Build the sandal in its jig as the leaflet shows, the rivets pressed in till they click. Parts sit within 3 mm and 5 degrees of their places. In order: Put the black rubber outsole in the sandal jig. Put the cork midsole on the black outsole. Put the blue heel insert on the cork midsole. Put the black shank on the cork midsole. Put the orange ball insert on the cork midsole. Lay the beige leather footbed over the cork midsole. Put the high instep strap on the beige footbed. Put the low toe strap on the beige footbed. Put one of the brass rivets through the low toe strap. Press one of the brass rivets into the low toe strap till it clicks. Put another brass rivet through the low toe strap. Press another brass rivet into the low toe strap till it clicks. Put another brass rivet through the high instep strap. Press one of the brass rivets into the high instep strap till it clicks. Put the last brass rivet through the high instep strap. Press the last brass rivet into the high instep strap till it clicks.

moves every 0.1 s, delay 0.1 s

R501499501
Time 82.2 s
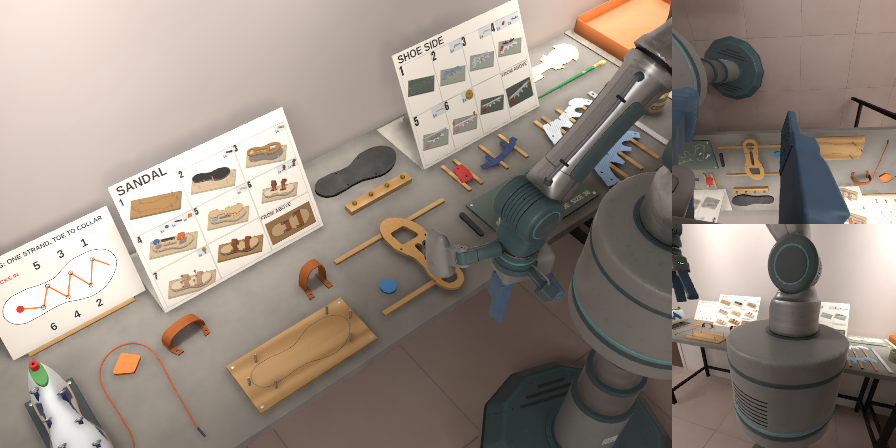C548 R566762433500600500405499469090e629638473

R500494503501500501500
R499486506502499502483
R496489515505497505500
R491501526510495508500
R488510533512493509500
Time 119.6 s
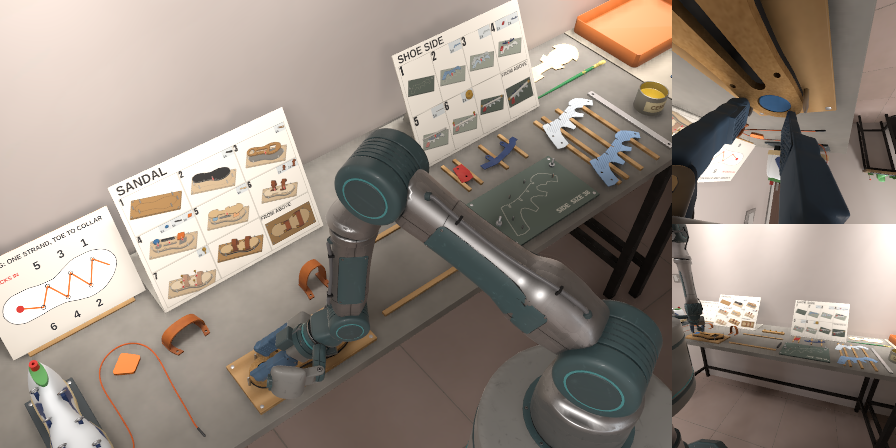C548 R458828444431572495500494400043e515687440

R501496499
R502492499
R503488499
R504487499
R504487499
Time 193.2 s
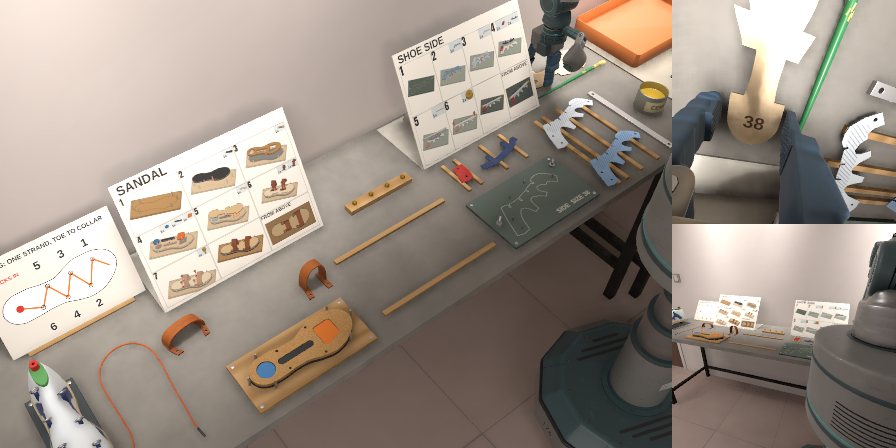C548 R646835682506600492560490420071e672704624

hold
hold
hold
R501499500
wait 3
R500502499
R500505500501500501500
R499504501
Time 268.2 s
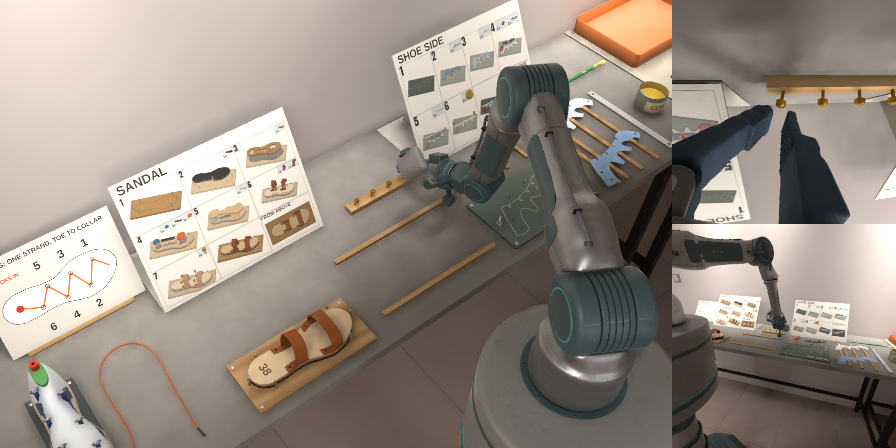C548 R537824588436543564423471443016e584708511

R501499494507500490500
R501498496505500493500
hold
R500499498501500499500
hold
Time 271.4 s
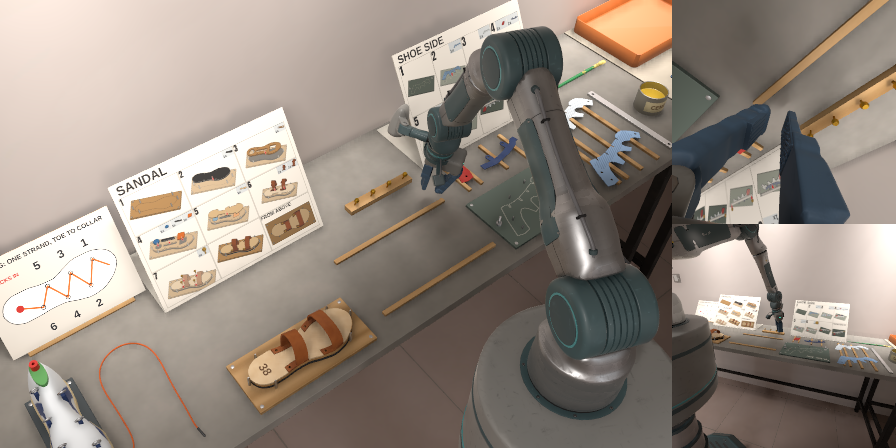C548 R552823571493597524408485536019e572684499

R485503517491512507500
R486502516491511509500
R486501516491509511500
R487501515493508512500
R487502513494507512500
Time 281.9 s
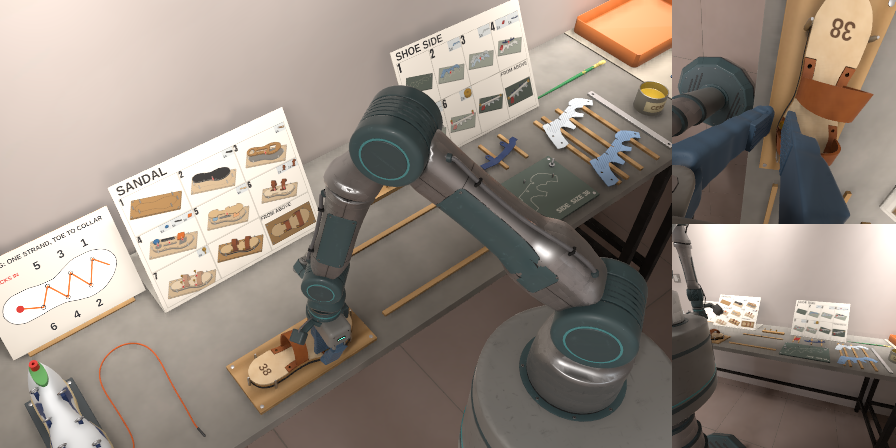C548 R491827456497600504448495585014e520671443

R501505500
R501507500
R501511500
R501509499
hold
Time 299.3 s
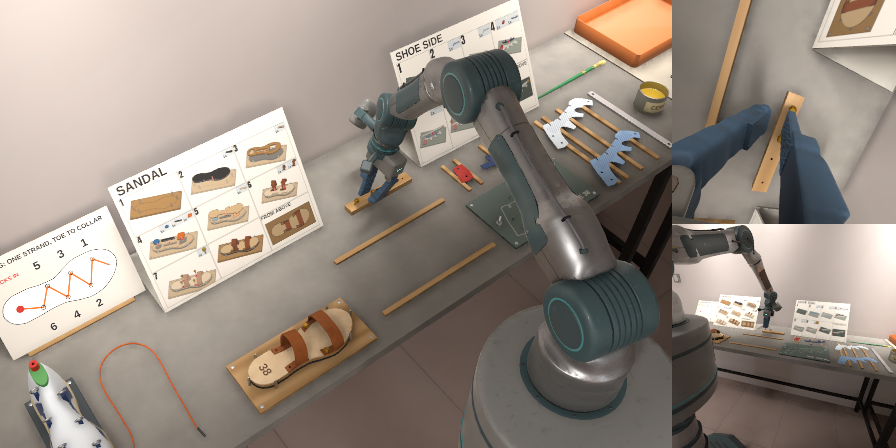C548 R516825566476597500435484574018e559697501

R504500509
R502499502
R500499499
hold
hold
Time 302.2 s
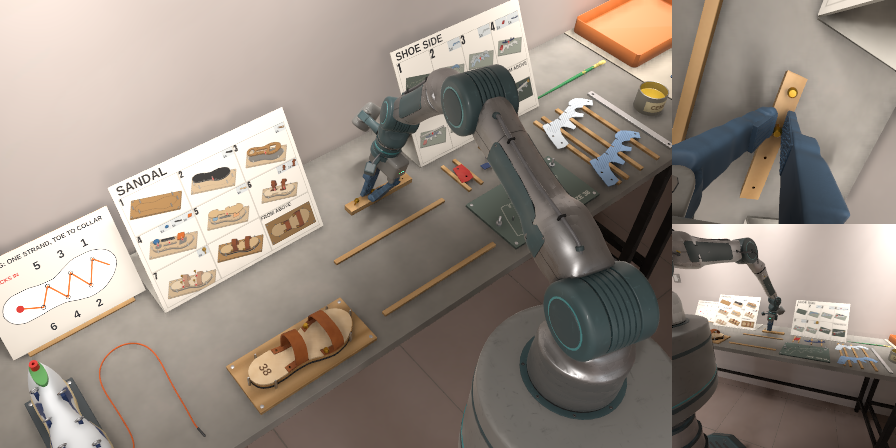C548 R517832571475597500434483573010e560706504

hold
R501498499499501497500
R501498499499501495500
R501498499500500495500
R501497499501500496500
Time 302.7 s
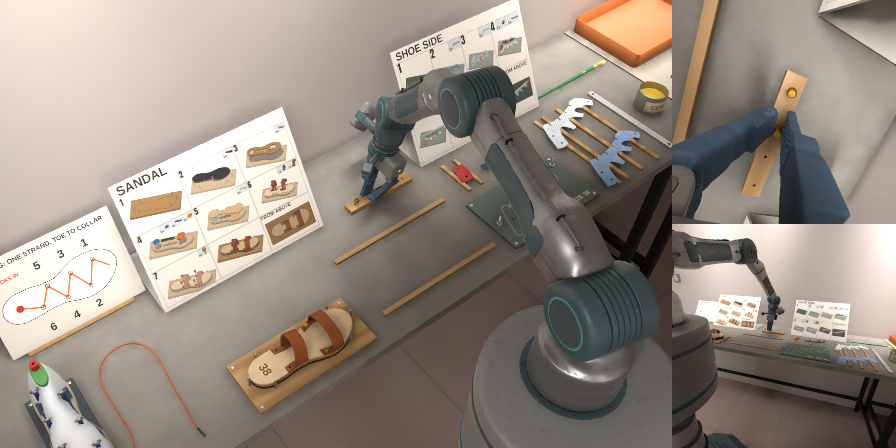C548 R517832571479598500434486574010e558706503

R502489499
R503478499500500499500
R502463498
R500453494
R496451483500500499500
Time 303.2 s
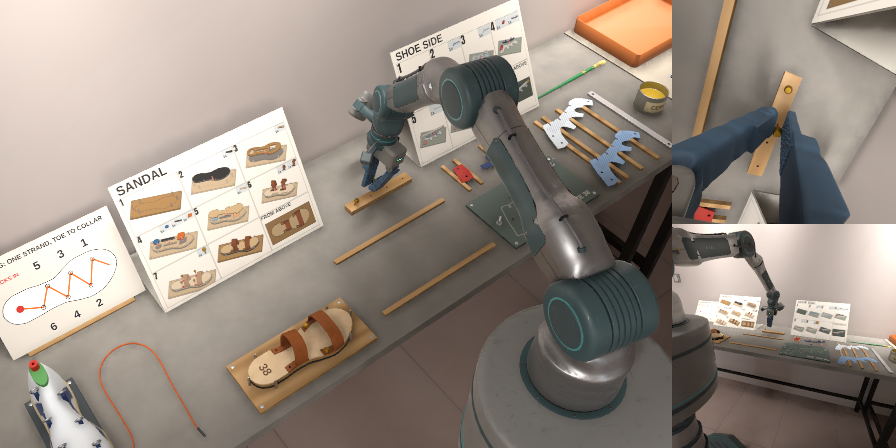C548 R517821570482598501434487574010e558700501

R492458469
R489472457499501498500
R487485449499501498500
R486493446499501497500
R486495445
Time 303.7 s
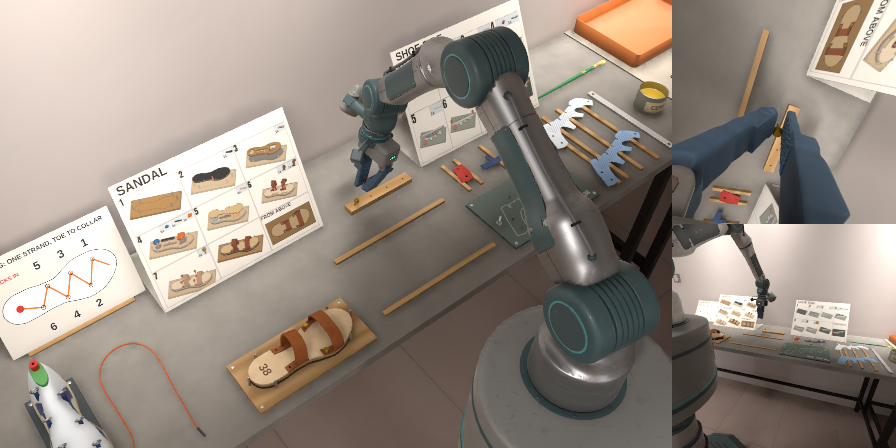C548 R511805550485599502435489575010e556678489

R486496445499500498500
R487496445499500498500
R487495445499501498500
R486495445499501498500
R486496445499500498500
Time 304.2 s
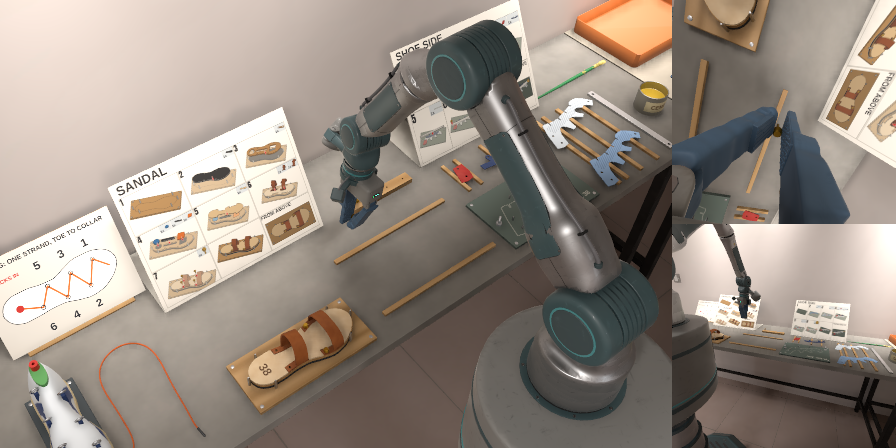C548 R503804521489599502436491576010e549666474

R487496445499500498500
R487495446499501498500
R487495446499501498500
R485496446499500498500
R483496447499500498500
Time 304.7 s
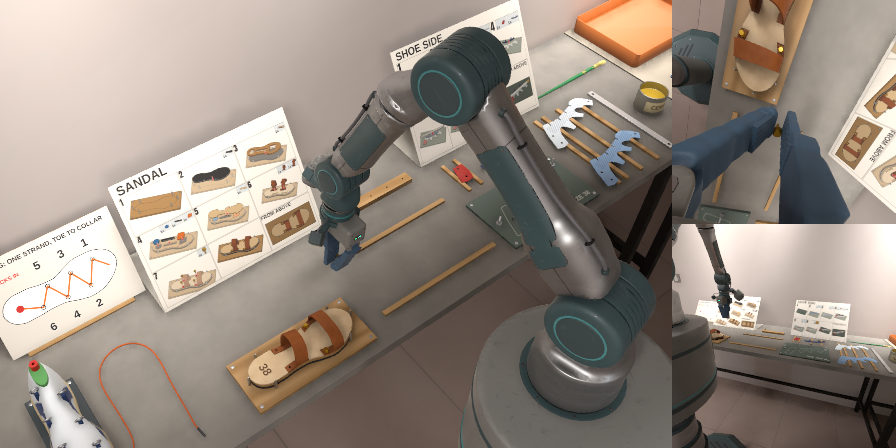C548 R495802491493600501436494577010e541659459

R480496448499501498500
R478495450499501498500
R475495451499500498500
R473497453499500498500
R473505457500501498500
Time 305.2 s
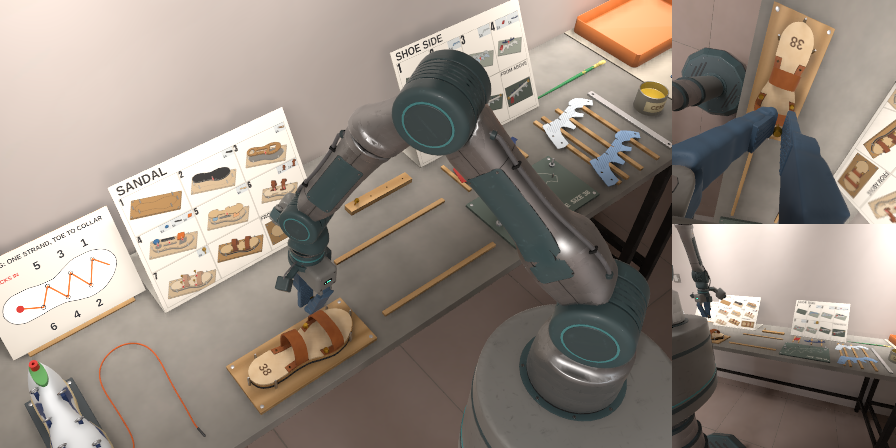C548 R482800464497600501437498578010e533657443

R476513462499501498500
R482524472
R489531482499500500500
R495534491
R499533496
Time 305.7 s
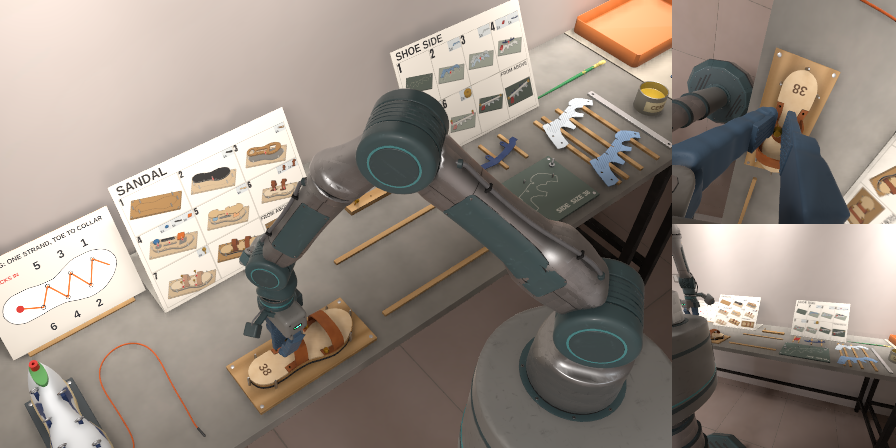C548 R471812448501600500438500578010e521666434

R501528499
R501521500
R501511500
hold
hold
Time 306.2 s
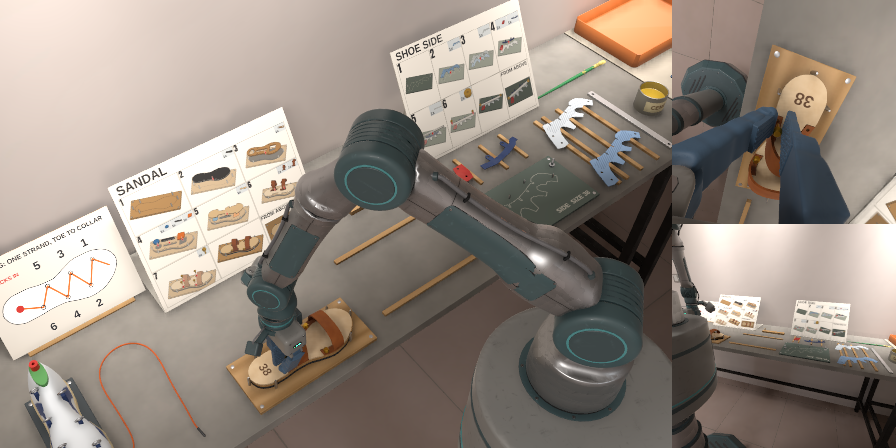C548 R471824448500600500438500578010e514675436

R502498499
hold
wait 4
R502499500
hold
hold
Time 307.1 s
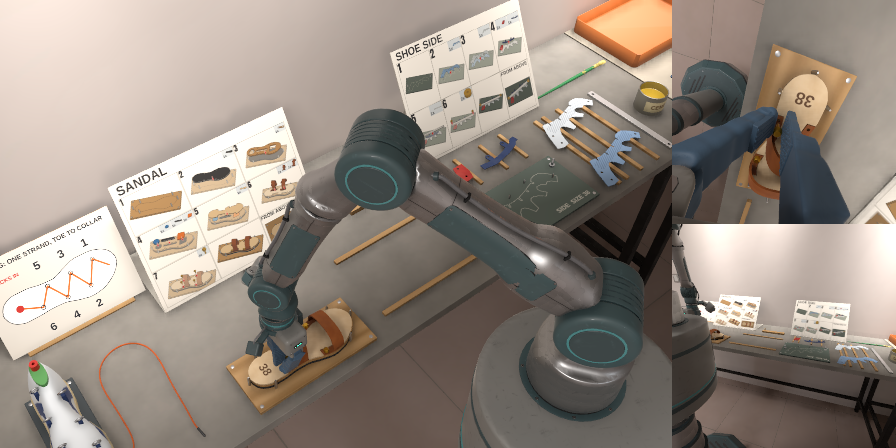C548 R471824448500600500438500578010e514675436

hold
R502503500500500501500
R502508501
R502508501500500501500
R500505500
R501503499
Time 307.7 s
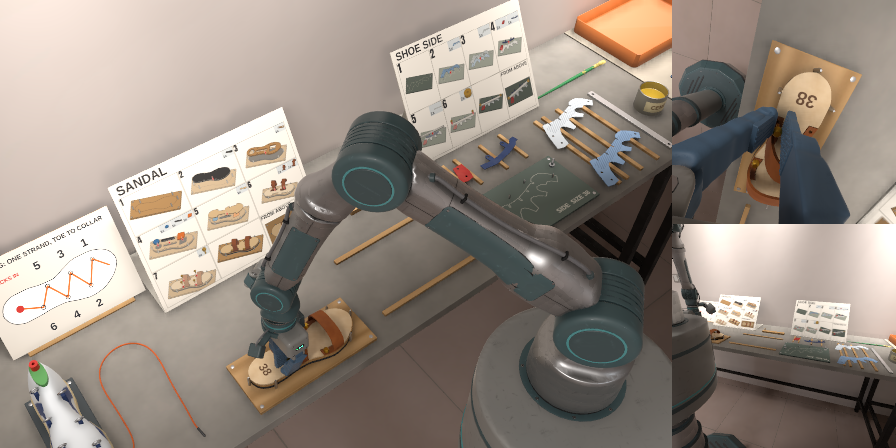C548 R471827449499600500438500578010e513677437

R502502499
R502502499
R502502500
R501501500
R501500499
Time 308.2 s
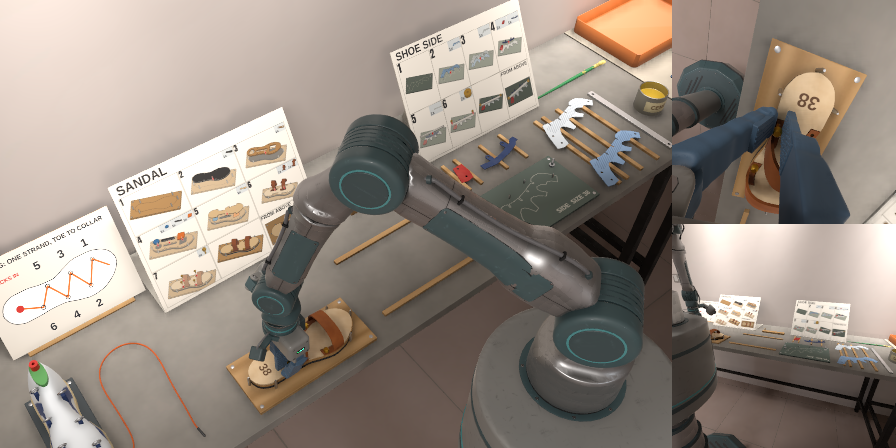C548 R472829448499600500438499578010e512679437

hold
hold
hold
R501499500500500500510
R501499500500500500504
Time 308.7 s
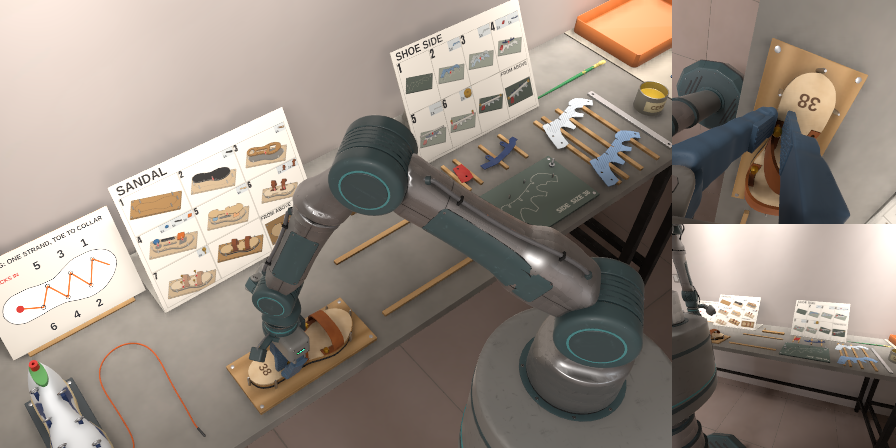C548 R472830448499600500438499578010e512679437

hold
hold
hold
hold
R502497499
R502491500
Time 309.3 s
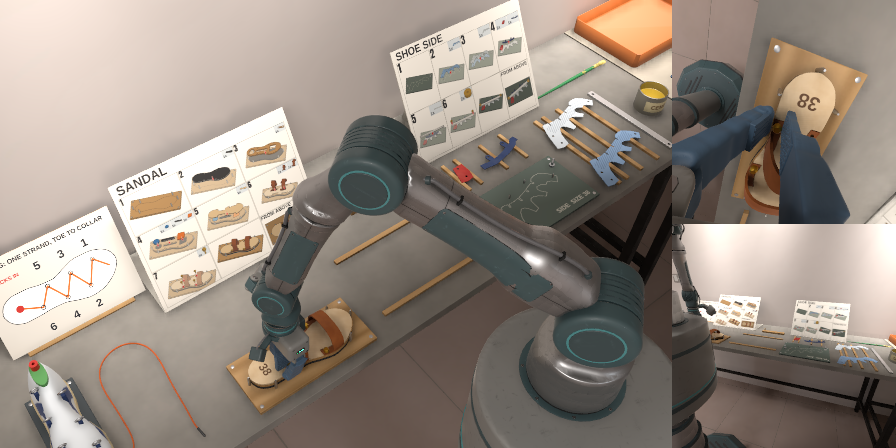C548 R472830448499600500438499578014e512679437

R501486500
R502488498502500501500
R505495495503500502500
R505498494503500502500
R505499495503500501500
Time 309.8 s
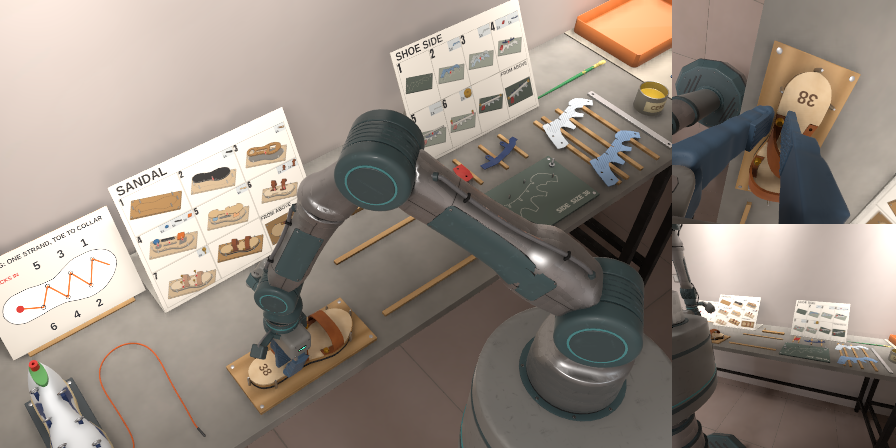C548 R473826448497600502438497578014e514675435

R503501497
R502504499
R501505500
R501505500
R501503500
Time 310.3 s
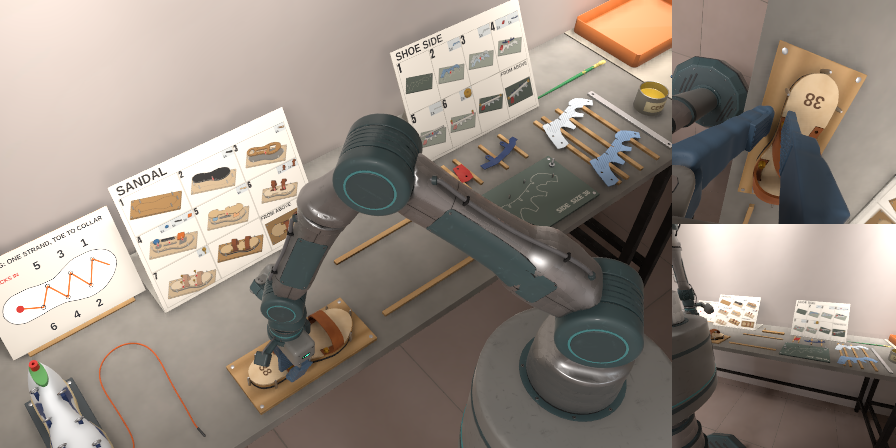C548 R474828447497600505438494578014e513676434

R501504500
R501507500
R501509500
hold
hold
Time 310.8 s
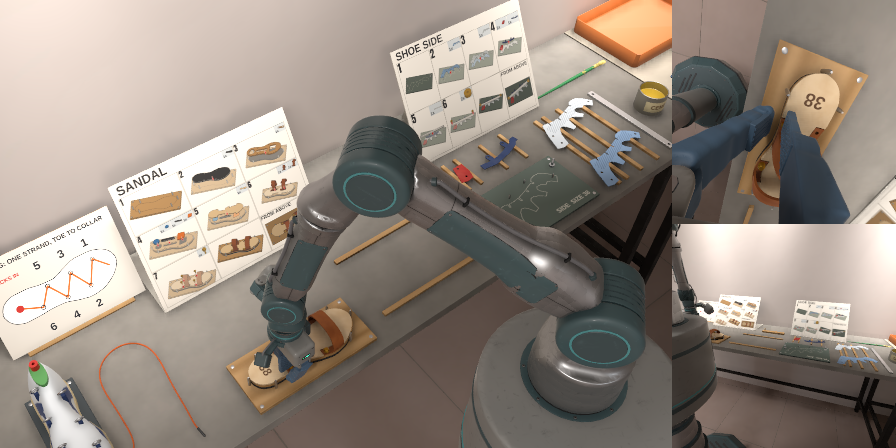C548 R474828447497600505438494578014e513677434

R501505500
R501501500
hold
hold
R500489499
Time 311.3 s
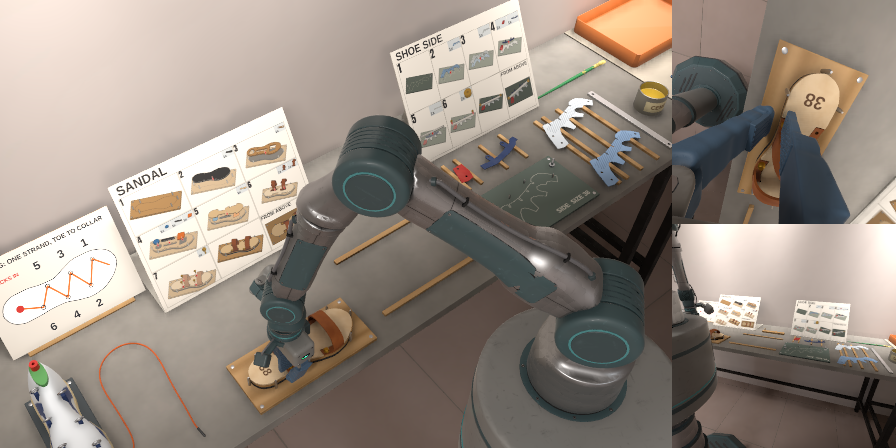C548 R474828447497600505438494578014e513676434

R500476499
R501460500
R504451503500500501500
R509452514500500501500
R513461526500500501504
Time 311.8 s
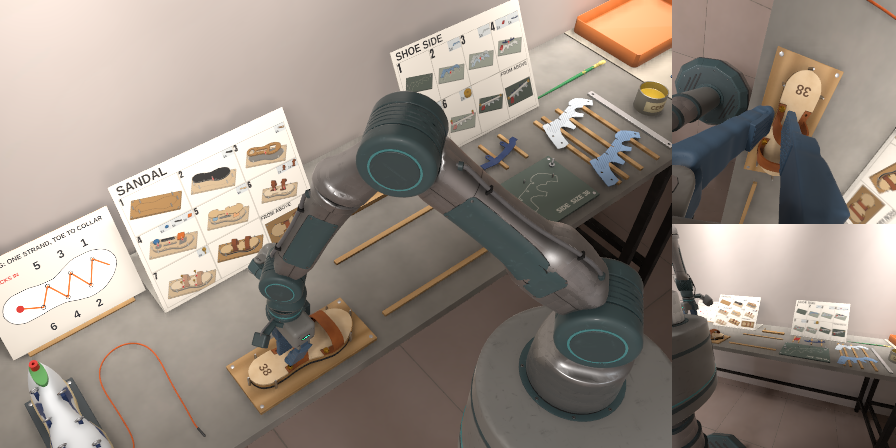C548 R474810448495600505438493578014e521665432

R517478538499499502500
R521492544499499503500
R523500547500499503500
R522503547500499503500
R521505547500499502500
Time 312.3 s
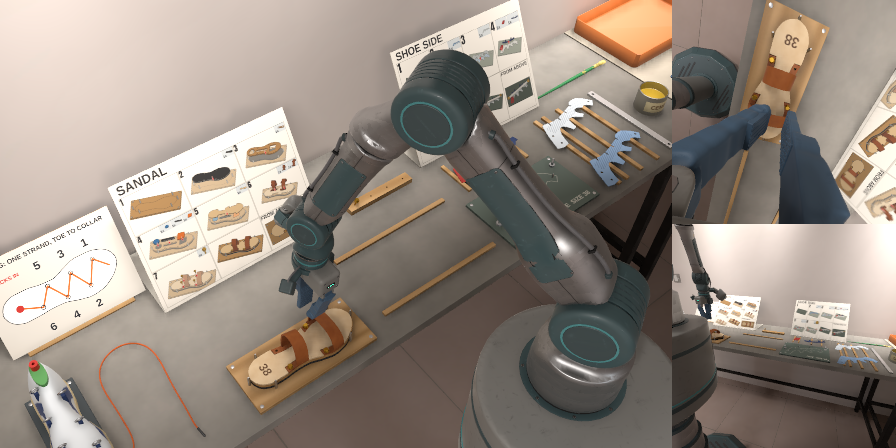C548 R484803470491599504437491577018e533657443

R519506548501500503500
R518507548501500503500
R518508548500499503500
R517509549500499503500
R516509549501499503500
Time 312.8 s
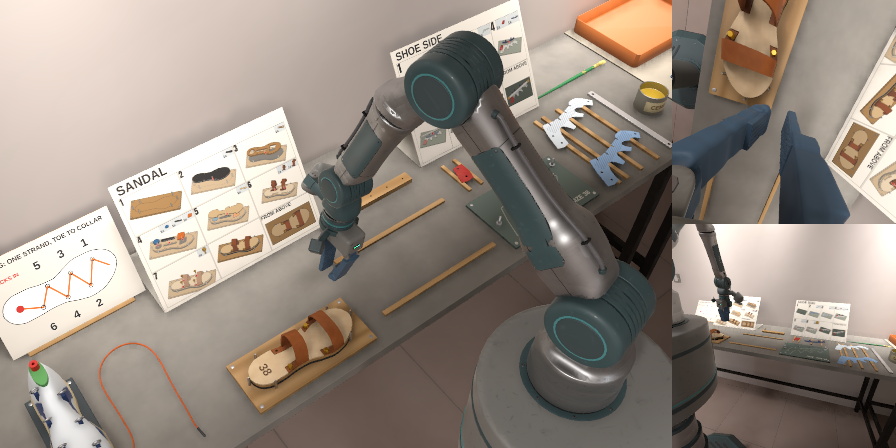C548 R494808497485599502436489576018e540661461

R515510549501499502500
R513510549501499502500
R512511549500499503500
R511512549500500503500
R511513549501500503500
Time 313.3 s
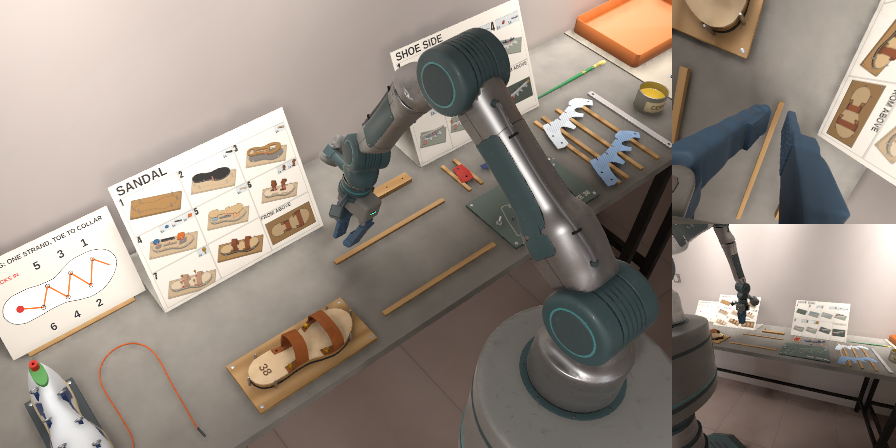C548 R501814524481598501435486575018e546671477

R510513549501499503500
R509513549
R509513549500500503500
R509513546
R508512542501499503500
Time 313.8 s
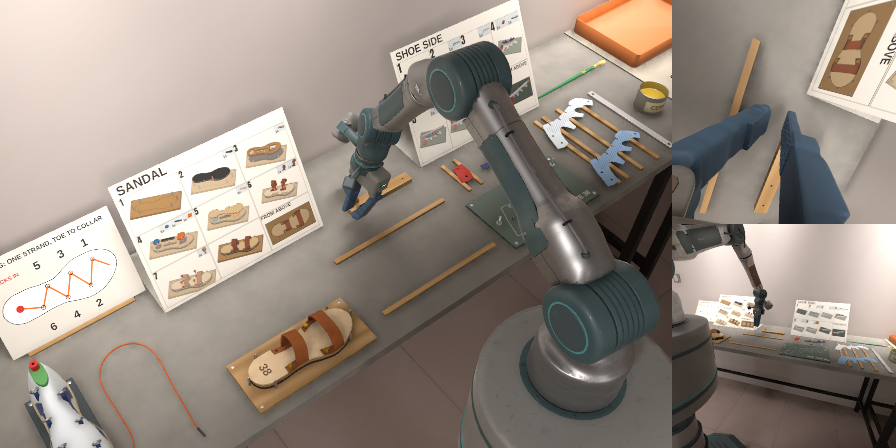C548 R506822551477597500435484574018e552687492

R506508532
R504505521
R502501509
R501499502
hold
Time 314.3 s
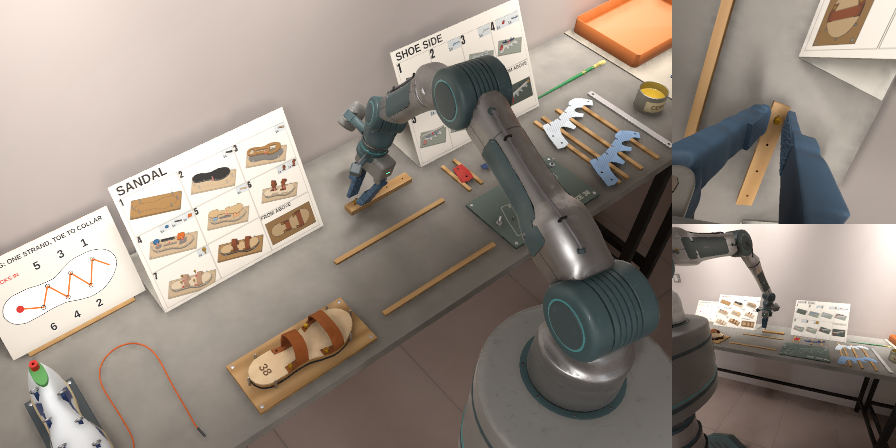C548 R508826564475597501434482573018e555698499

hold
hold
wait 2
R499506499500500501500
R497513498
R497515498
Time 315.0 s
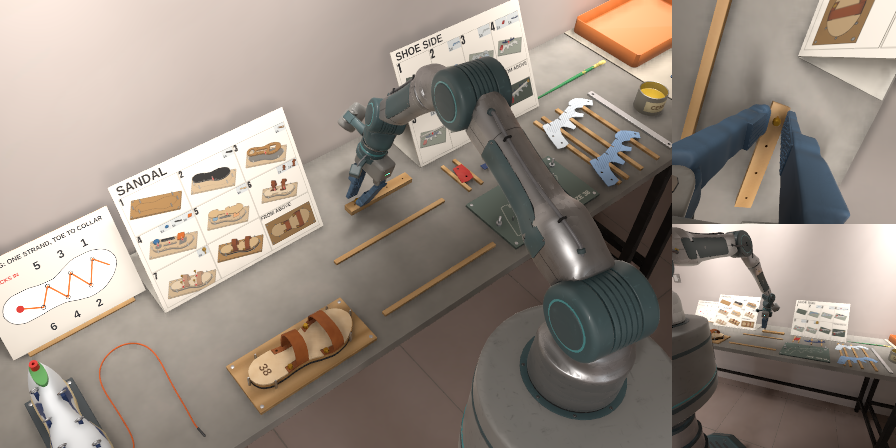C548 R508828564474597501435482574018e555699500

R497511499
R499506498
R501501498
hold
hold
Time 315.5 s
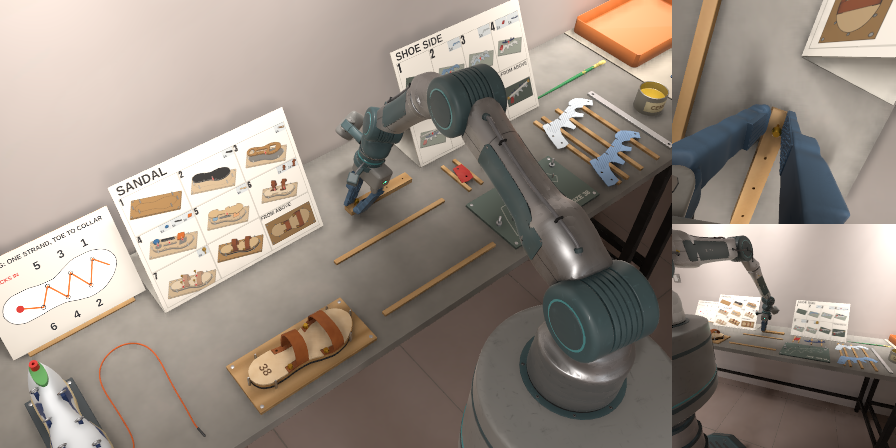C548 R507832563474597501435482574018e554704500

hold
R501498500500500500489
hold
hold
hold
hold
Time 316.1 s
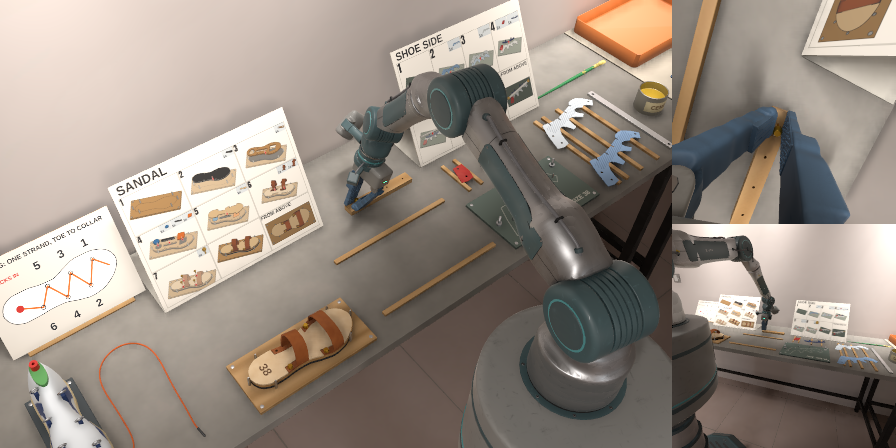C548 R507832563474597501435482574010e554704501

R501499498500500500496
hold
hold
R501499498499500498500
R501498499499500495500
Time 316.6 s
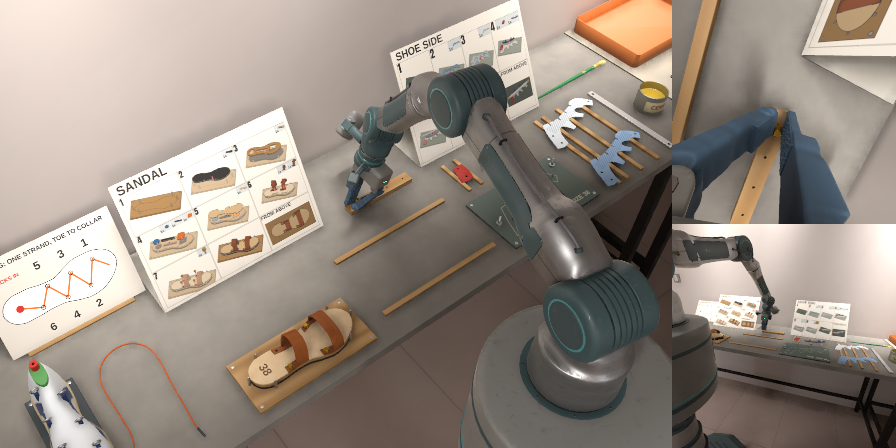C548 R507832563474597501435481573010e554703500

R501498499500501494500
R501497499500501495500
R502489498
R503479498
R503464498
